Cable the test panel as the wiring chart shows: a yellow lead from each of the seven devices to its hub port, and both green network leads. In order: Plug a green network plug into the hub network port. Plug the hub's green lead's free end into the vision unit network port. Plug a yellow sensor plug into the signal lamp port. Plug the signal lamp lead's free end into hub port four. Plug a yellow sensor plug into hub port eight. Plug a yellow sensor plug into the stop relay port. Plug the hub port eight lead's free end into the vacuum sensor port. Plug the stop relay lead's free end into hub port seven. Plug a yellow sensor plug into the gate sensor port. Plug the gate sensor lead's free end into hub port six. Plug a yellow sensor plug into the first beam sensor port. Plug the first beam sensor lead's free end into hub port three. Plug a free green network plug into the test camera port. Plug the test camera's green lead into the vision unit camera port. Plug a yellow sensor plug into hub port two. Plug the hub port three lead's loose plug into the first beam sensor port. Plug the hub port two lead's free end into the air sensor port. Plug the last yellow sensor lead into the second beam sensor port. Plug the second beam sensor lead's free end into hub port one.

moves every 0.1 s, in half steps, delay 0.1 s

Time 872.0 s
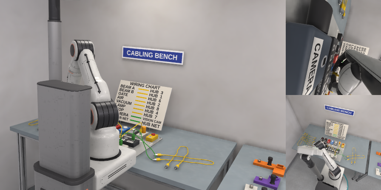C513 R456659664587549496501506600002t522549654i527582656m509564589r486561579l468559572e429530591

Rt501491502i498510500m500499508
Rt501493501i498507500m500497510r500497509l501497507
Rt501498500i499503500m500499510r500498506l501498504
Rm500500508r500496506l501498508
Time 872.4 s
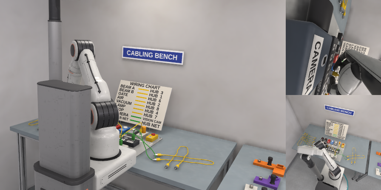C513 R456659664587549496502506600014t523541655i525592656m509562596r486559583l468558575e429530591

Rt501501500i500499500r500498505l501499506
Rm499500503l501499506
R500496498
R500494498r500501502
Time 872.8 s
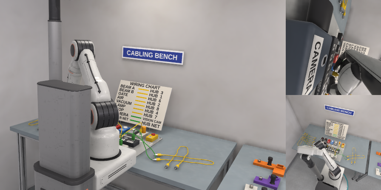C513 R456659664587549496502506600014t524542655i524592656m509562604r486556591l469555583e429530591

Rr500501502
R500494498
R496492499
R492490499
